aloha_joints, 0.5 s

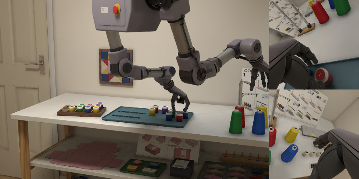R joints 18 -1 95 -1 -76 0, 575 -267 262, 0 0 -100, 100 0 0, 96, tips 15 -12 123, 26 105 124, 5 106 125, -16 106 122, -40 102 103. L joints 7 -5 79 17 -55 -38, 496 180 74, 0 0 -100, -86 52 0, 44, tips 15 -17 125, 23 -76 126, 5 -76 125, -11 -40 66, -27 -37 59. Torso joints 738. Base. Camera -960 -1298 610, 60 78 -20, 79 -61 0
[0.115, -0.081, 1.387, 0.298, -0.963, -0.661, 0.46, 0.015, -0.017, 0.125, 0.023, -0.076, 0.126, 0.005, -0.076, 0.125, -0.011, -0.040, 0.066, -0.027, -0.037, 0.059, 0.315, -0.009, 1.662, -0.009, -1.332, -0.001, 1.00, 0.015, -0.012, 0.123, 0.026, 0.105, 0.124, 0.005, 0.106, 0.125, -0.016, 0.106, 0.122, -0.040, 0.102, 0.103, 0.738, 0.000, 0.000, 0.000]

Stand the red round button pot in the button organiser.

[0.139, -0.073, 1.275, 0.325, -0.878, -0.694, 0.47, 0.015, -0.017, 0.125, 0.023, -0.076, 0.126, 0.005, -0.076, 0.125, -0.011, -0.040, 0.066, -0.027, -0.037, 0.059, 0.315, -0.009, 1.662, -0.009, -1.332, -0.001, 1.00, 0.015, -0.012, 0.123, 0.026, 0.105, 0.124, 0.005, 0.106, 0.125, -0.016, 0.106, 0.122, -0.040, 0.102, 0.103, 0.738, 0.000, 0.000, 0.000]
